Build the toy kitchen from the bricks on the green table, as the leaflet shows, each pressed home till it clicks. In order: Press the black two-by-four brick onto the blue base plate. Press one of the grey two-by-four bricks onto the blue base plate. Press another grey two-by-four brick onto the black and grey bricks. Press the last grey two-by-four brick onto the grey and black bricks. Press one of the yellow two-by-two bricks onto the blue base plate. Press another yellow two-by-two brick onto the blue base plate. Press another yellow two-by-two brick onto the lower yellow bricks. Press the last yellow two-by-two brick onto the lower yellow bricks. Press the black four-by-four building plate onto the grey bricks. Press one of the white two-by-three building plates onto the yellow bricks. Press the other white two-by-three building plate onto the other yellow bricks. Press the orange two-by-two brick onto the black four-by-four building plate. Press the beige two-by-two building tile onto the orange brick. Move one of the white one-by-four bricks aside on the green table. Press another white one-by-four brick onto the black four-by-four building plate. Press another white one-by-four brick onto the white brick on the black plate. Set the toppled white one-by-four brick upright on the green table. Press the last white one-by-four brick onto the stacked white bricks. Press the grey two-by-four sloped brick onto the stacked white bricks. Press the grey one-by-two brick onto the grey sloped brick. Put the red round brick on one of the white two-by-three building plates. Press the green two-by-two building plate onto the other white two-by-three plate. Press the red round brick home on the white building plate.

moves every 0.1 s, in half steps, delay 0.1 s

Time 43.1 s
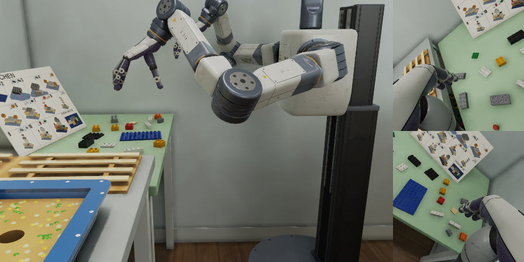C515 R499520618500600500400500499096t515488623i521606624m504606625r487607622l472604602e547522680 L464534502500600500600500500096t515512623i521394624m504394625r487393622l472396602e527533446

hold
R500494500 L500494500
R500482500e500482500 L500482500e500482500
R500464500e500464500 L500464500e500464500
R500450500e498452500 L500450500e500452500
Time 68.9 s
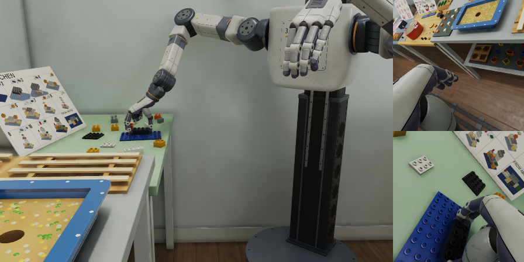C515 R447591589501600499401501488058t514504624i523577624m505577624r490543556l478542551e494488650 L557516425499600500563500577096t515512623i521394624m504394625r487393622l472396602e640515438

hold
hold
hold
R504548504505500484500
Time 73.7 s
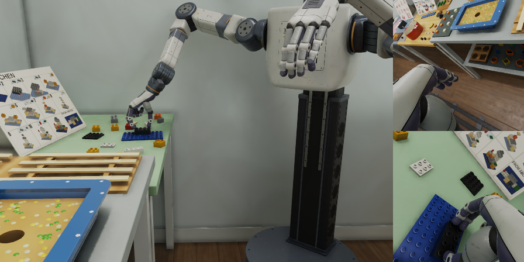C515 R449585590504600499401504488036t515521624i523572626m507572625r490540566l479539560e497481651 L556516425500600500563500577096t515512623i521394624m504394625r487393622l472396602e640515438

R500498500502500504500m500499500
R500500500t501507499i500494499m500495499r500500498l500500498
R500500498502500502500t500500499i500499500m499500500r500500501l500499500
R500500498500500502500t500501500i500501500m500501500r500500501
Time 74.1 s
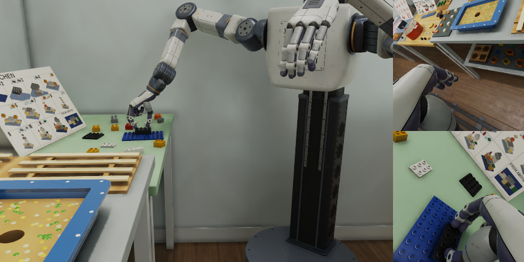C515 R449585590502600500401502488029t515525624i523568625m506569625r490540565l479539559e497482651 L556516425500600500563500577096t515512623i521394624m504394625r487393622l472396602e640515438

R500500500500500504500r500500501l500500501
R500502500t500499501
R500506500
R500508498
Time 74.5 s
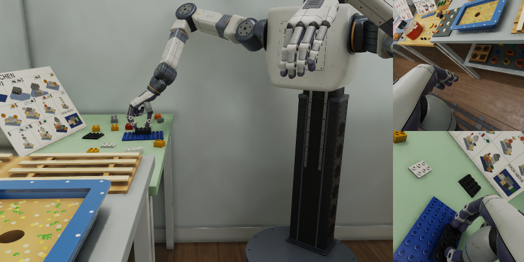C515 R449585590500600500401500488033t515523624i523570625m506571625r490540566l479539560e497482651 L556516425500600500563500577096t515512623i521394624m504394625r487393622l472396602e640515438

hold
R500502500
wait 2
R500504500
R500510500
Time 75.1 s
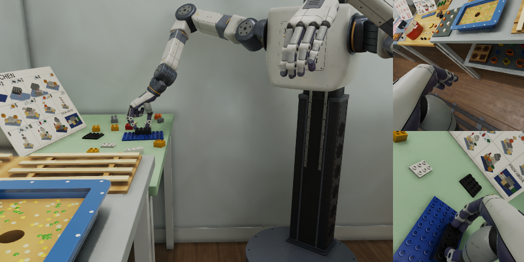C515 R449586590500600500401500488033t515523625i523570625m506571625r490540566l478539560e496483651 L556516425500600500563500577096t515512623i521394624m504394625r487393622l472396602e640515438

R500516500i501501500
R502520500
R502526502m500499501
R500530502
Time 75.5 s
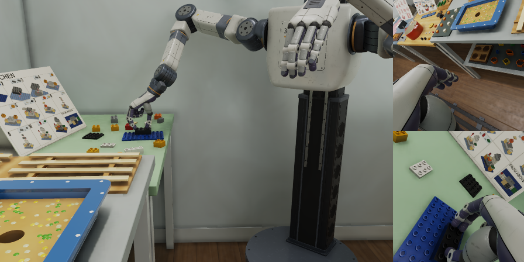C515 R449586590500600500401500488033t515523624i524571625m506571625r490540566l478539560e496483651 L557516425500600500563500577096t515512623i521394624m504394625r487393622l472396602e640515438

R500532502i500499500
R502530502502500498500t500501500
hold
Ri499499500
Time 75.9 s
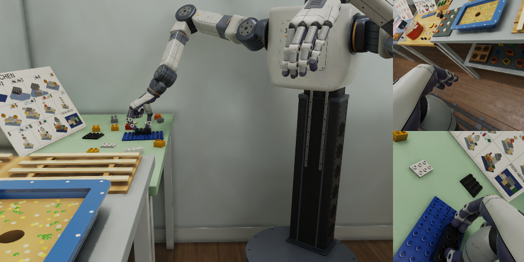C515 R448587590500600500401500488034t515522624i524571625m506570625r490540566l478539560e496484650 L557516425500600500563500577096t515512623i521394624m504394625r487393622l472396602e640515438

Rm500501501
hold
R502534504494500494500t501502500
R500538504491500489500
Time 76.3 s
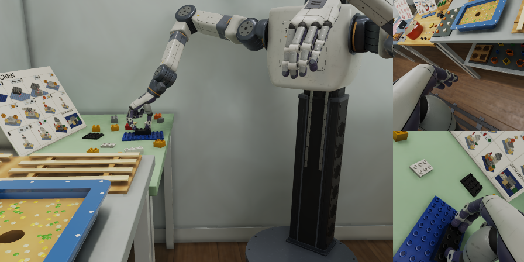C515 R448587589501600499401501488034t514522624i523571626m506570625r490540566l478539560e496484650 L557516425500600500563500577096t515512623i521394624m504394625r487393622l472396602e640515438

R500542506493500490500t501501500
R502542504498500494500t501506499i500497499m500499501r500500499l500500499
R506542502506500502500t501508499i500496499m500498501r500500497l501500497
R508544501510500507500
